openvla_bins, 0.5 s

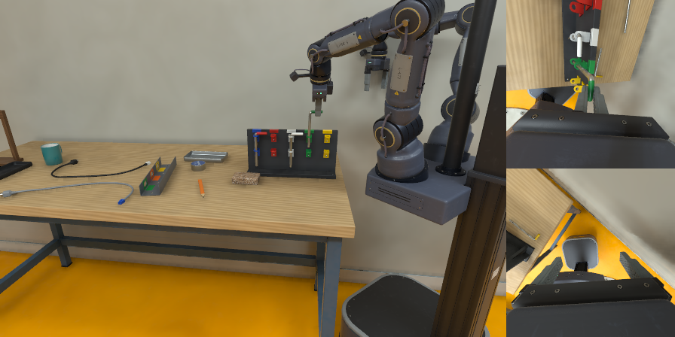R 547 -365 1414, 3 93 36, 82 -23 52, 110. L 236 -208 1153, 9 73 68, 14 -68 72, 10. Base. Camera 1335, -3 -93 -36

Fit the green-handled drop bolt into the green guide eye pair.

128 128 128 128 128 128 255 130 178 148 128 128 128 0 128 128 128
